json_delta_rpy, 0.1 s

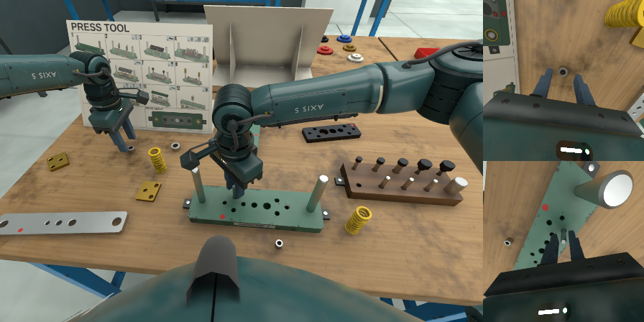R 400 -19 908, 0 1 -100, 82 57 0, 20. L 596 270 891, 0 0 -100, -98 18 0, 42. Base. Head -5 48. Camera 108 -7 1322, 67 -6 -74, -9 -100 0

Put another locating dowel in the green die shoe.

{"right": {"position": {"x": 0.0, "y": 0.0, "z": 3.9}}}
